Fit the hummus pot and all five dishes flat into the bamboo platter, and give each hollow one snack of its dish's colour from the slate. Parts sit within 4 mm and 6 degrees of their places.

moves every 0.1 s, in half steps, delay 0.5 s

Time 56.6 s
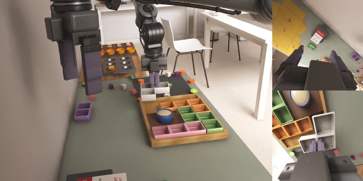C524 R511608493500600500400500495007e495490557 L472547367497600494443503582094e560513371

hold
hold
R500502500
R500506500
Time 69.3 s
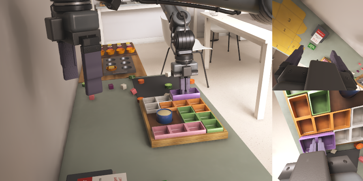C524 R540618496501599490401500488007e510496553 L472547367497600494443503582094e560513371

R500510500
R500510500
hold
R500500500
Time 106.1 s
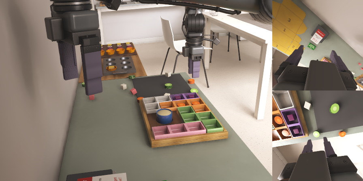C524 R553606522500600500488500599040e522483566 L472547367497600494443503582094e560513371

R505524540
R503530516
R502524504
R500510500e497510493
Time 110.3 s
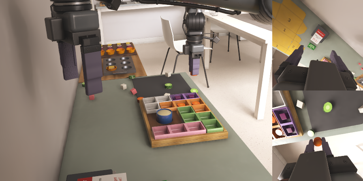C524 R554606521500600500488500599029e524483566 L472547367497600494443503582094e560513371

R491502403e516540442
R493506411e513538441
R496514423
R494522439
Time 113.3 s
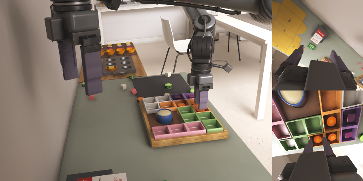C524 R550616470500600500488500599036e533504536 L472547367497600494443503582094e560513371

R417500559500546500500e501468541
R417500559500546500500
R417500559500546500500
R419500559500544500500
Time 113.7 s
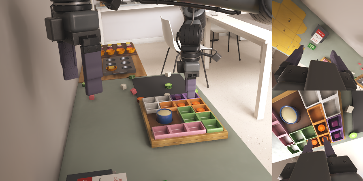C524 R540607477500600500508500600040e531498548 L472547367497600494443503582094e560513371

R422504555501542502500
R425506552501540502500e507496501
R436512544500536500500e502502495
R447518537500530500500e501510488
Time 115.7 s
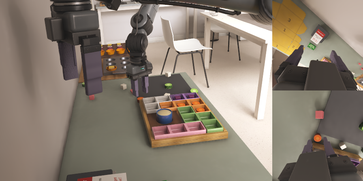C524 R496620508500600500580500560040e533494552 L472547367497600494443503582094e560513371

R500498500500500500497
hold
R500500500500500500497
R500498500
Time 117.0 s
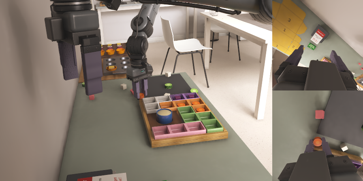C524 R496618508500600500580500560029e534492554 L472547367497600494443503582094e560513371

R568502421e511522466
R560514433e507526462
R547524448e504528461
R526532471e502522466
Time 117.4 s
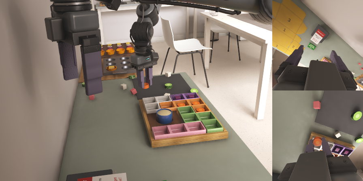C524 R503607500500600500580500560029e538489556 L472547367497600494443503582094e560513371

R508536490e500516476
R500526500
R500512500
hold
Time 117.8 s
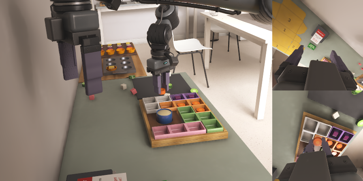C524 R519608482500600500580500561029e540495547 L472547367497600494443503582094e560513371

hold
hold
hold
R498508501
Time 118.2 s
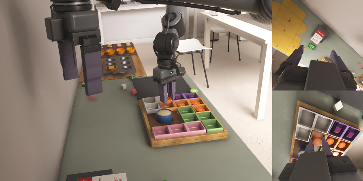C524 R521615480500600500580500561029e540498543 L472547367497600494443503582094e560513371

R498514501
R498516501
R501516502500500500507
hold
R500502500
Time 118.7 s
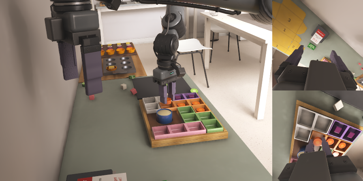C524 R521615480500600500580500561029e540498543 L472547367497600494443503582094e560513371

hold
hold
hold
hold
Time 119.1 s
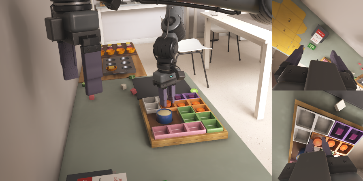C524 R521618480500600500580500561029e540499541 L472547367497600494443503582094e560513371

hold
R500488500
R502472504500500500508
R503458521500498500500
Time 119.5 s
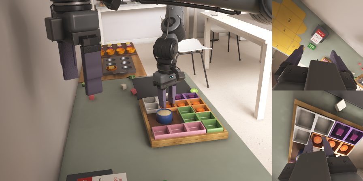C524 R521618480500600500580500561036e540499541 L472547367497600494443503582094e560513371

R505450540500494500500
R507458565500492500500e492454565
R509474584500490500500e487450567
R510490596500488500500e484448562
R514498599500486500500e482450557
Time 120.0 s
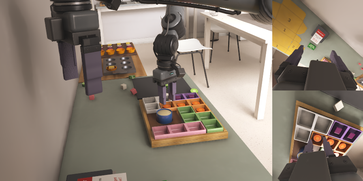C524 R521613482500600500579500561036e541496545 L472547367497600494443503582094e560513371

R513500602500486500500e477450552
R513500602500486500500
R512502600500486500500
R512504595500488500500
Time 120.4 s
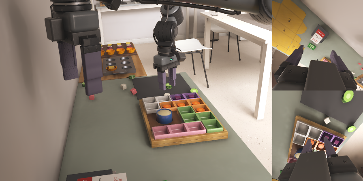C524 R524606499500600500574500567044e539485559 L472547367497600494443503582094e560513371

R510510585502490499500
R509518568500492500500
R506526541500494500500
R502530519
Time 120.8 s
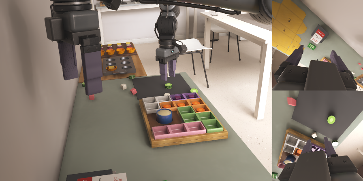C524 R526606522500600499567501575044e534475570 L472547367497600494443503582094e560513371

R499524503
R502512499
hold
hold
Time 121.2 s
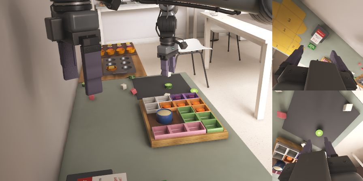C524 R528610537500600500562500579044e531472572 L472547367497600494443503582094e560513371

R500510500
R502522499
R503536497e500530480
R502546499500500500497
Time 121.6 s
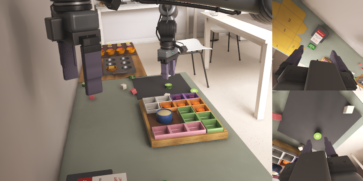C524 R528614537500600500561500579044e532474571 L472547367497600494443503582094e560513371

R500540500
R502526499
R500514500
hold
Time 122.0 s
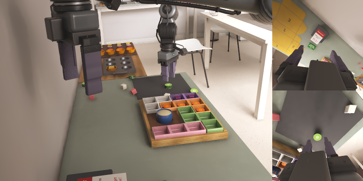C524 R529617537500600500561500579044e532476569 L472547367497600494443503582094e560513371

R500500500500500500497
hold
R500500500500500500497
hold
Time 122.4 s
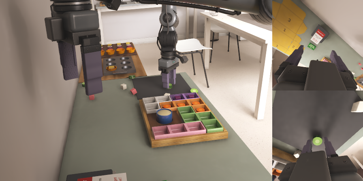C524 R529625537500600500561500579041e533483564 L472547367497600494443503582094e560513371

R500500500500500500497
hold
hold
R500486500500500500497
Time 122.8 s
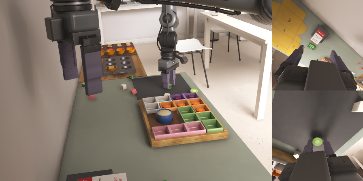C524 R529625537500600500561500579035e533483564 L472547367497600494443503582094e560513371

R500470500
R501452497
R505438487
R510438465
R516448442e505480511
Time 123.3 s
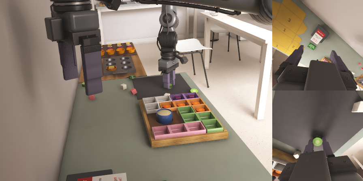C524 R529625537500600500561500579033e533483564 L472547367497600494443503582094e560513371

R523466419e516504493
R527482409e530524473
R530494401e536536462
R529498399e536542453
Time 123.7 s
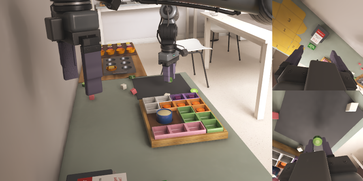C524 R529613535500600500561500579032e533474571 L472547367497600494443503582094e560513371

R528500397e535544447
R530500396e533544441
R531500398e531544438
R531500398e527544433
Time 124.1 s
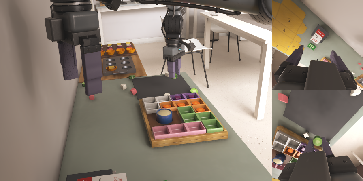C524 R535606517500600500561500579032e538478566 L472547367497600494443503582094e560513371

R529502399e523544428
R529502399e521540425
R527502404e516536425
R526506412e515532425
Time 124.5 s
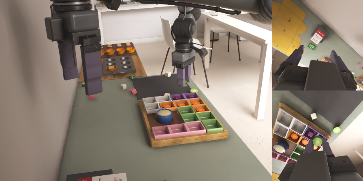C524 R541606497500600500561500579032e544485557 L472547367497600494443503582094e560513371

R523514424e510526430
R519522439
R510530465
R503534488
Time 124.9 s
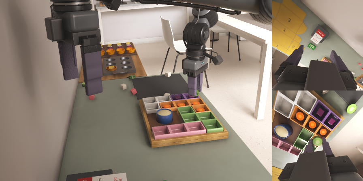C524 R548606471500600500561500579032e550496537 L472547367497600494443503582094e560513371

R500524500
R500512500
hold
hold
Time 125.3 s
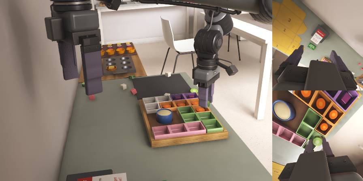C524 R552610457500600500561500579032e552501525 L472547367497600494443503582094e560513371

hold
R501506502
R501514502
R498516501
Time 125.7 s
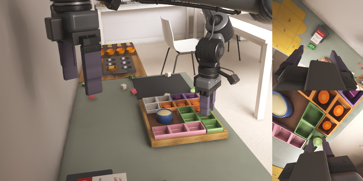C524 R553615455500600500561500579032e552502521 L472547367497600494443503582094e560513371

R498514501500500500507
R500508500
hold
hold
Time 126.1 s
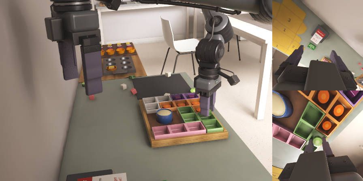C524 R553616455500600500561500579032e552502520 L472547367497600494443503582094e560513371

hold
hold
hold
hold
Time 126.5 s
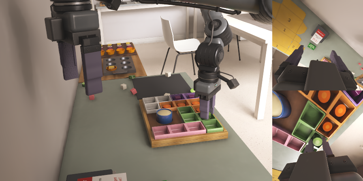C524 R553618455500600500561500579032e552503519 L472547367497600494443503582094e560513371

R500488500
R500472504500500500505
R501458522503502501500
R501450541505506502500e503484549
R501458565508508503500
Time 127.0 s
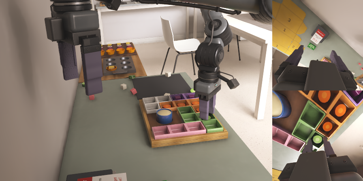C524 R553618455500600500561500579039e552503519 L472547367497600494443503582094e560513371

R503474589511510504500
R504490601511514506500
R504498606513514505500e502472552
R502500607513514505500e498472549
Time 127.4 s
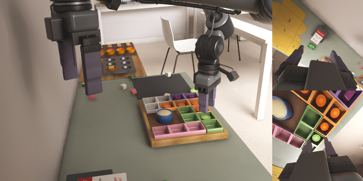C524 R553611458500600501562499578044e553501523 L472547367497600494443503582094e560513371

R502500607513514505500e499470547
R505502603514512502500
R503506595512512501500
R502512582510512502500
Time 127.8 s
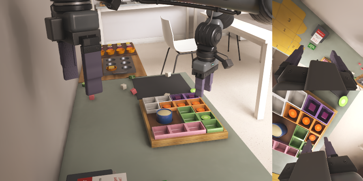C524 R554606478497600509569495572044e554495536 L472547367497600494443503582094e560513371

R501520570510508502500
R500528544504504500500
R499530522502502499500
R500522509
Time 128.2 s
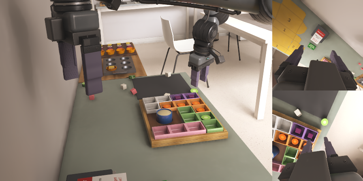C524 R554607504496598520577490563044e554487548 L472547367497600494443503582094e560513371

R501512502e494508496
hold
hold
hold
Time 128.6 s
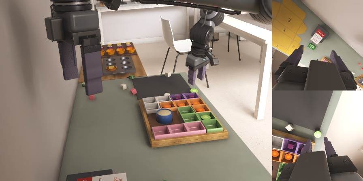C524 R554612515497597525580488559044e554486549 L472547367497600494443503582094e560513371

R499512503
R499524507
R500536509
R500542511500498500497
